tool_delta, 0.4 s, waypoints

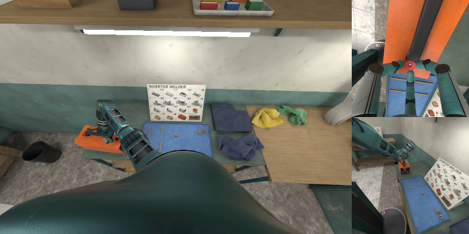R -379 695 295, 0 100 0, 37 0 93, 23, tips 0 -24 152, 19 11 152, -11 7 151. Base. Camera 844, 0 84 54, 100 0 0

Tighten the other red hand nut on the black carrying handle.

R498493500500500569479t500512495i485491492m512494494 B500500500
